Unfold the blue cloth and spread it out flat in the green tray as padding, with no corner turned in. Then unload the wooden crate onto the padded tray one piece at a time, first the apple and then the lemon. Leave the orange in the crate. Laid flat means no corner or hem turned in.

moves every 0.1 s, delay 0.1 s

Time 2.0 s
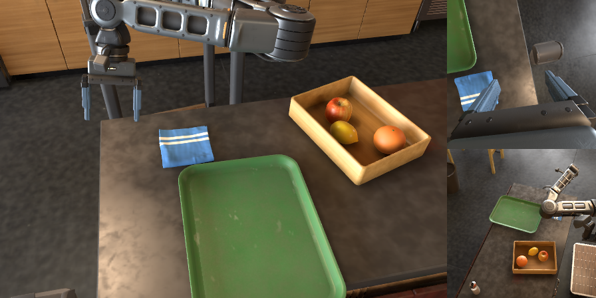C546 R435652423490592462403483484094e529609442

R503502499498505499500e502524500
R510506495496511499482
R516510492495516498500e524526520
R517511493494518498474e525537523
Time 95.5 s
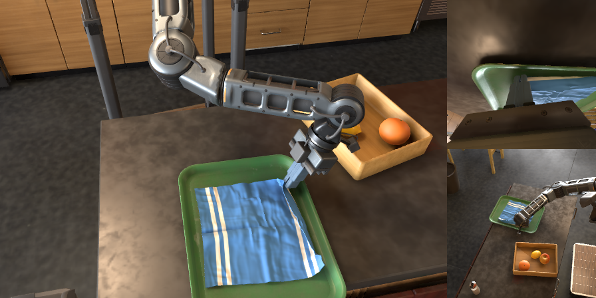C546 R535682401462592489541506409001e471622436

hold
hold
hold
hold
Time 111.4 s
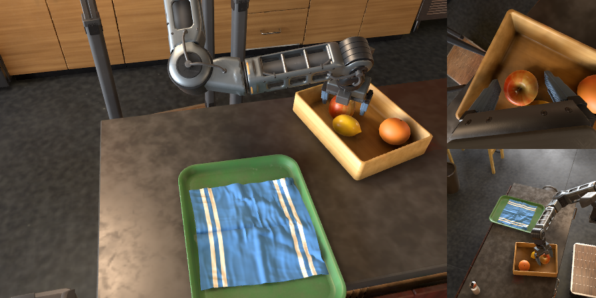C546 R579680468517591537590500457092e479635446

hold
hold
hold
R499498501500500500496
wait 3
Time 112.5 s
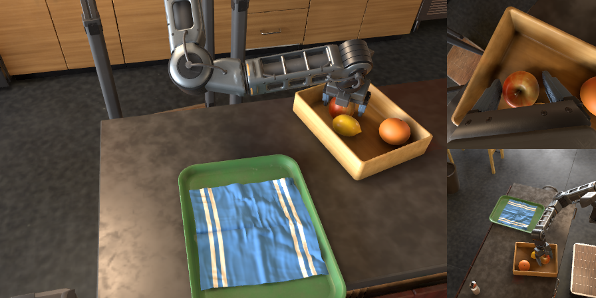C546 R579681468517591537590500457084e479636447

R499499500
R499498501500500500496
hold
R499498501500500500496
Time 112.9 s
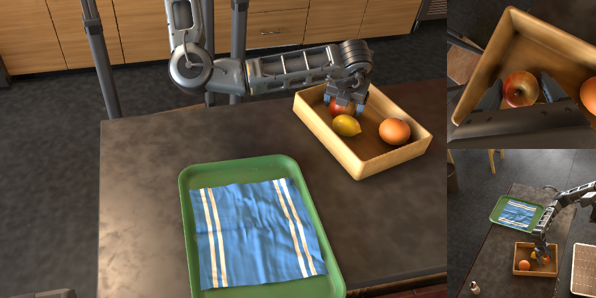C546 R579681468517591537590500457076e479636447

hold
R500499501500500500496
hold
R500498500500500500496
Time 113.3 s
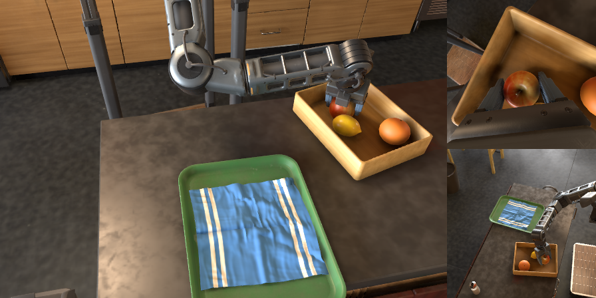C546 R579681468517591537590500457068e479636447

R499498500
R499498501500500500496
hold
R499498501500500499496
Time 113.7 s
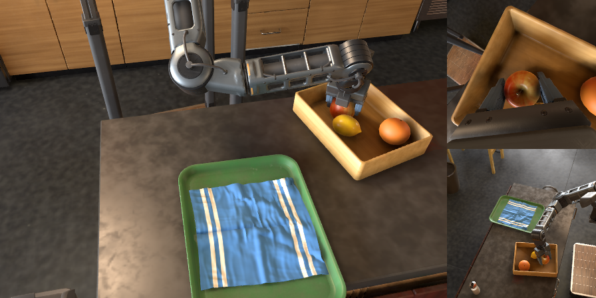C546 R579681468517591537590501457065e479636447

hold
R499498500500500500505
hold
hold
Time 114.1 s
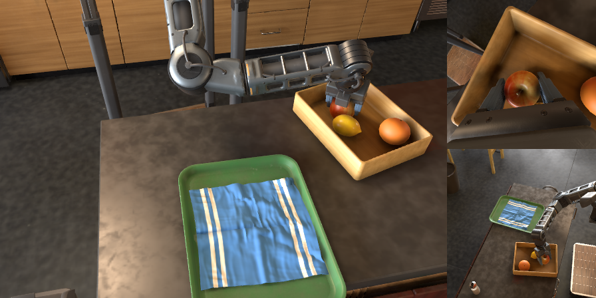C546 R579681468517591537590500457065e479636447

R500498501
R500495501
R499490501e500494496
R499480501e501490493
R499468501e503487490
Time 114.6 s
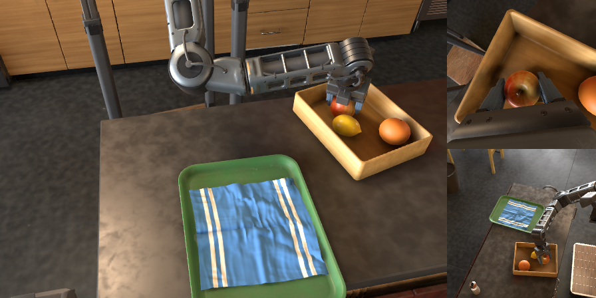C546 R579678468517591537590500457065e479634445

R499458500
R498453499
R495458494500502500500
R490467487500505500500
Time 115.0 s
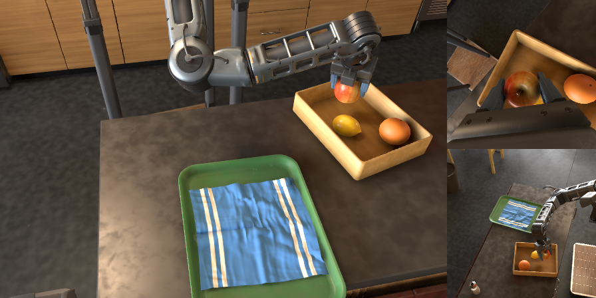C546 R579663468517591537590500457065e480629442

R484480477500510500500e481494493
R478490468500515500500e471499497
R474496462500518500500e466504501
R473499459500518500500e465506504
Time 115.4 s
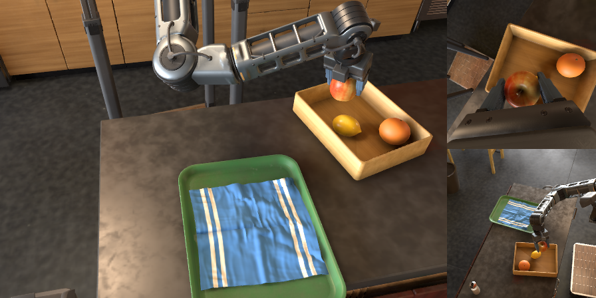C546 R570656455525591532580500439065e469627440

R472500458500518500500e467505504
R471499457500519500500e468503505
R471499457500519500500e471503505
R471499457500519501500e474502506
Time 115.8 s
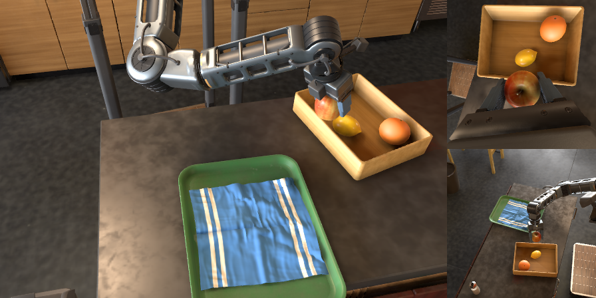C546 R559656436533591525560500420065e456629442

R472499457500518501500e476501506
R471498457499518500500e477500505
R471499457499519500500e479500505
R471499457500519500500e481500505
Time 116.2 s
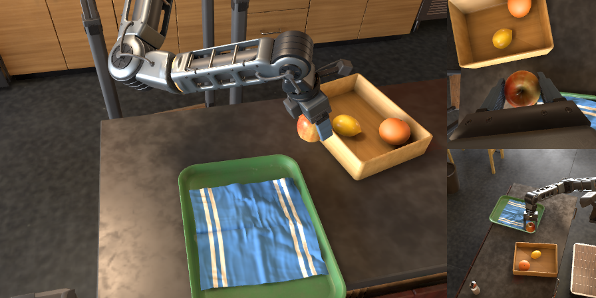C546 R548657420537591516540500408065e448630444

R471498457500519500500e484498504
R471499457500519500500e486498503
R471498457499519500500e487497502
R471499458499518501500e489496501
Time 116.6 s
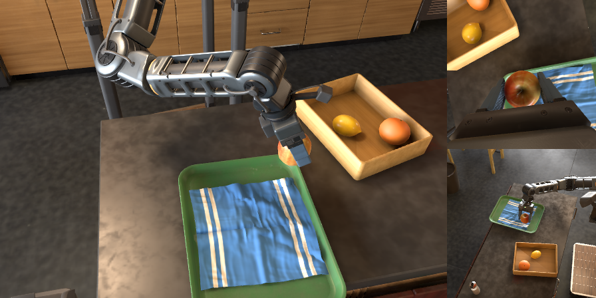C546 R537657402540591506513501401065e441629446

R473499461500518500500e492497501
R477501466500519500500e494499501
R478504468500516500500e495499501
R476508465499510500500e496496498
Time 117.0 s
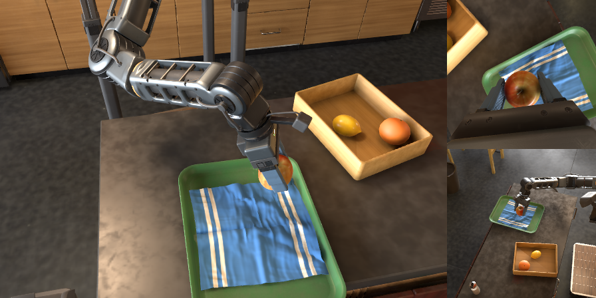C546 R525659384540591494484500401065e437628446

R473513463499505500500e498493496
R472519462e501493494
R473522463e504492493
R475524465e507493492
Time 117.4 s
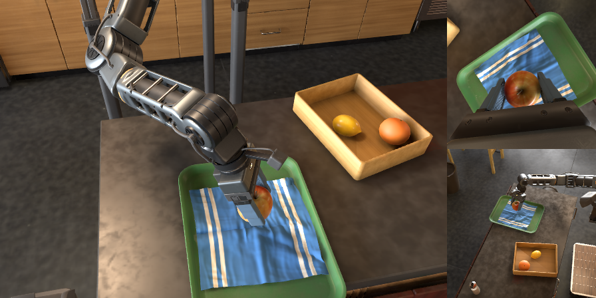C546 R513667367540591492480500402065e437625444

R480524471e508494493
R486523481e508498495
R492520489e507500497
R496515496
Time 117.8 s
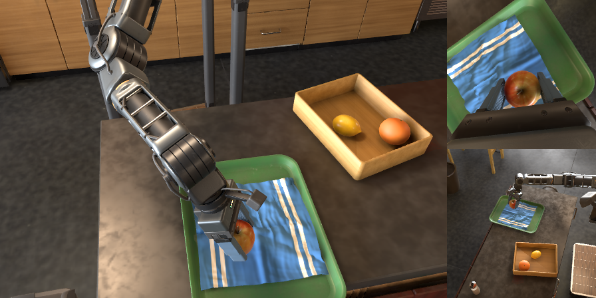C546 R507676358540591492480500402064e439624442

R499509500
hold
hold
hold
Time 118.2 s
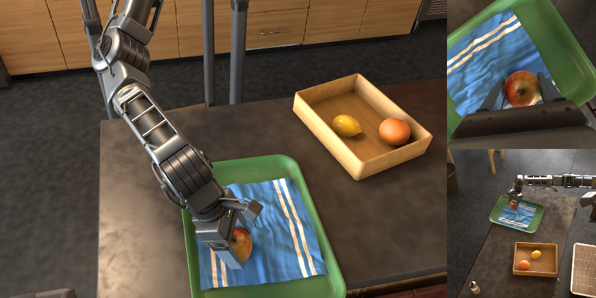C546 R507680358540591492480500402064e441625442

hold
R500498501
R500500501
R500501501
R500502501
R500502501
R500503501
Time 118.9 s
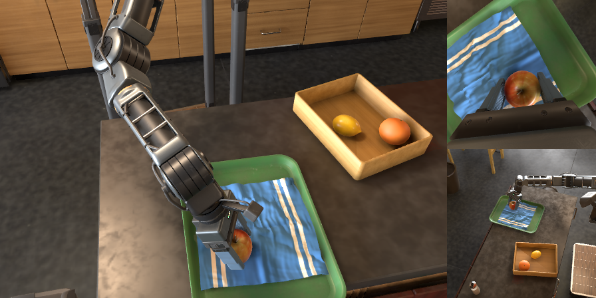C546 R507682358540591492481500402064e441625442

R500502501
R500498501
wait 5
R500498501500500500524
hold
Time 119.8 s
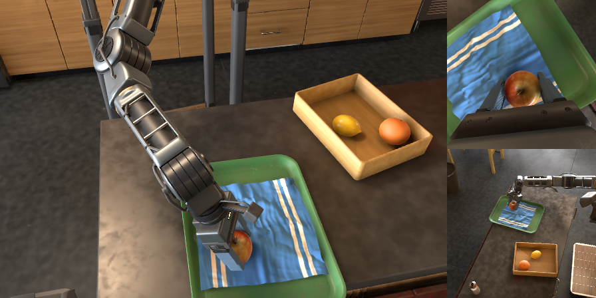C546 R507682358540591492480500402064e441625442

hold
hold
hold
hold
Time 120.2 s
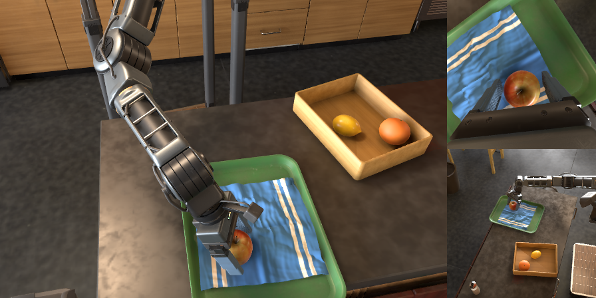C546 R507682358540591492480500402087e442625442

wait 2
R499493501
R498486501
R496475502
R495466504
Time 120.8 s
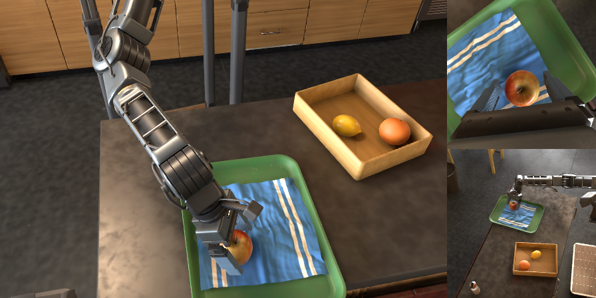C546 R506680358540591492480500402088e441625442

R499461509
R506461517e487494501
R518471529500501500500e490501505
R527481538
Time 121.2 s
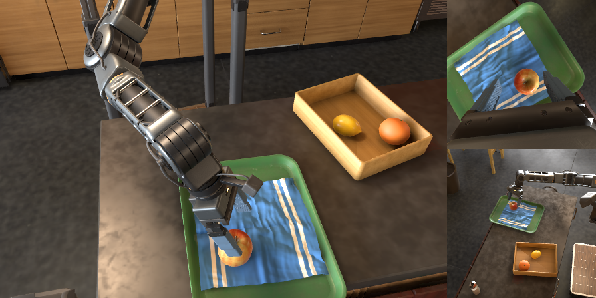C546 R506666361540591492480500402088e436623442

R533489542501501501500
R534490543501501501500
R535491544501501501500e506512506
R534493543500501500497e507511505
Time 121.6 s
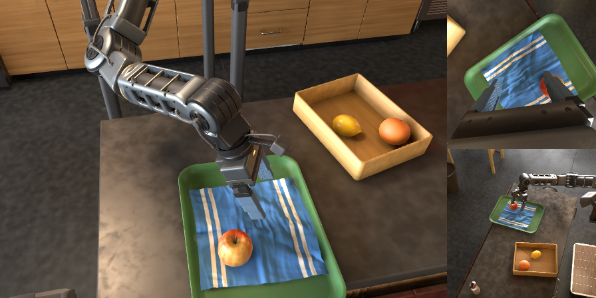C546 R519660377539592491478500402088e436628446

R534494543500501500500e510511505
R534495543501501500500e514511504
R534496544501501501500e517511503
R535496544500501501496e528521510
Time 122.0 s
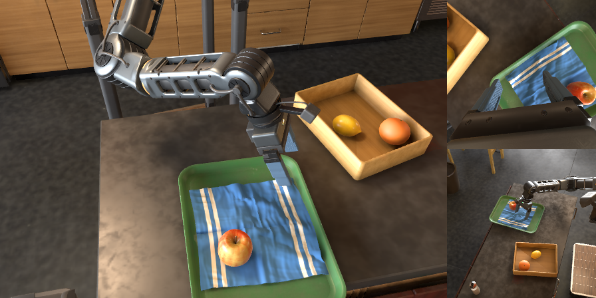C546 R533658395538592490476500403085e440632448

R535497544500501501500e544536522
R535498543e554542532
R534498544501501500500e557539536
R533498543500502501495e554531536
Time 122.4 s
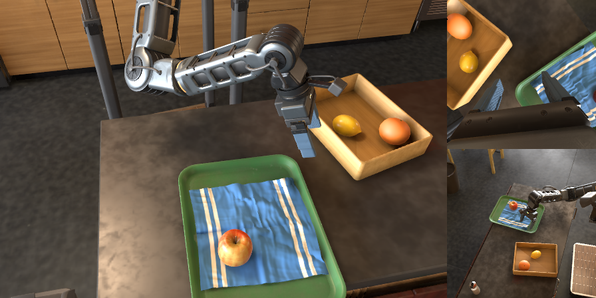C546 R549656415537592490474500403081e462649460

R534500543e552525536
R534501543500501501500e548520538
R533506543e541517538
R532510541500501500500e533514537
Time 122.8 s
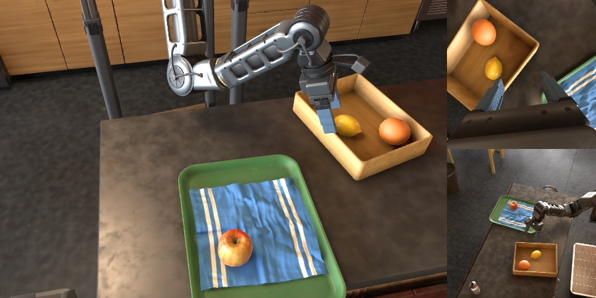C546 R563657433536593490472500404076e482658476

R529513537e525512534
R524513531e518508529
R516511522e511506521
R509506513e506503513
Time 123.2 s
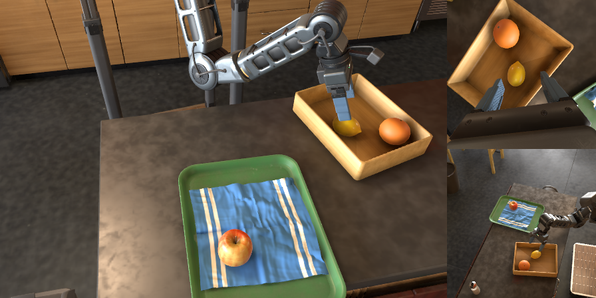C546 R574662446536593489471500404076e489661486

R504501506
R501499503
hold
hold
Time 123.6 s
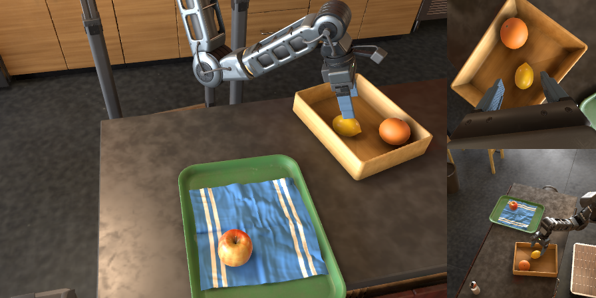C546 R576664449536593489471500404076e491662489

R501503499
R502510498500499501495
R504519496
R505525496500499501500
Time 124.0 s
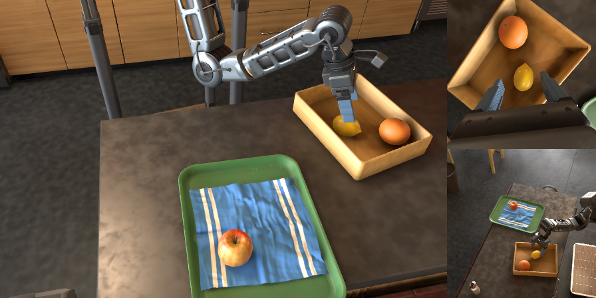C546 R578669448535593490472500404076e490662490

R505527497
R504524498
R503519499500500500500
R502514500
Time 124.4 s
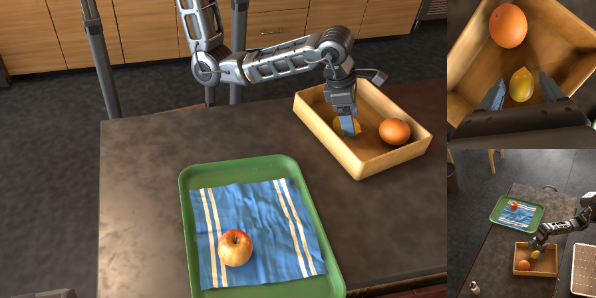C546 R580679447534593490473500404071e489663492

R500507500
hold
R499498500
hold
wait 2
